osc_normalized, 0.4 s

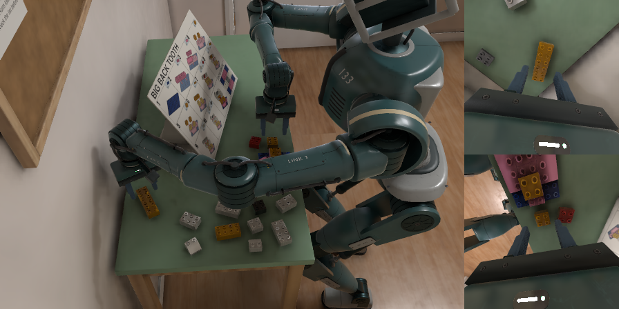R 277 -43 782, 0 0 -100, 99 13 0, 51. L 611 211 788, 0 0 -100, 81 58 0, 51. Base. Camera 268 843 1694, 10 -65 -76, -99 -12 -3

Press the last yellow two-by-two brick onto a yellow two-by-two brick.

[0.000, 0.000, 0.000, 0.000, 0.000, 0.000, 0.06, 0.003, 0.003, -0.006, 0.000, 0.000, 0.000, 0.06, 0.000, 0.000, 0.000]
